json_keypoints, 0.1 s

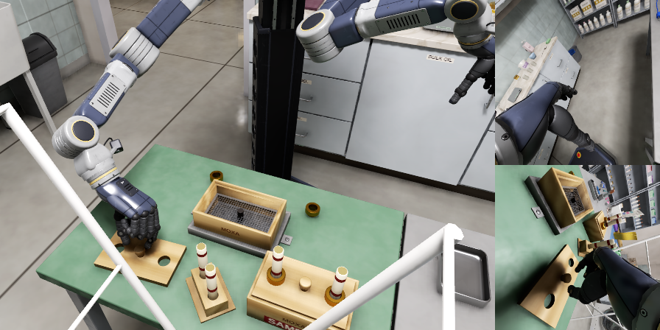R 586 -435 55, 39 -13 -91, 32 95 0, 18, tips 15 24 124, 16 70 125, 6 43 74, -10 40 66, -21 39 60. L 448 315 256, 4 -2 -100, 20 -98 3, 96, tips 15 12 123, 21 -106 124, 4 -106 125, -13 -107 122, -28 -104 102. Base. Camera 1086 -282 682, -74 11 -66, 14 99 1
{"right": {"points": [538.8, -419.2, 164.7, 579.7, -452.7, 55.4, 591.7, -417.1, 55.4], "thumb": [15.0, 23.9, 124.3], "index": [15.6, 69.7, 125.1], "middle": [6.1, 43.4, 74.2], "ring": [-9.8, 40.1, 65.7], "little": [-21.5, 39.1, 59.7]}, "left": {"points": [443.4, 318.0, 375.6, 459.4, 258.4, 257.4, 436.0, 372.0, 254.0], "thumb": [15.0, 12.0, 123.1], "index": [21.1, -105.7, 124.2], "middle": [4.0, -106.2, 125.3], "ring": [-12.6, -106.9, 121.5], "little": [-28.2, -104.4, 102.2]}, "base": [0.0, 0.0, 0.000]}

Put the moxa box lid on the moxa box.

{"right": {"points": [539.5, -418.9, 147.6, 581.0, -449.8, 38.2, 591.0, -419.9, 38.1], "thumb": [15.0, 28.9, 124.3], "index": [14.6, 65.7, 125.1], "middle": [6.0, 43.6, 73.8], "ring": [-9.9, 40.0, 65.7], "little": [-20.7, 39.3, 59.7]}, "left": {"points": [443.4, 318.1, 375.4, 459.4, 258.4, 257.3, 436.0, 372.0, 253.8]}, "base": [-0.1, 0.1, 0.000]}
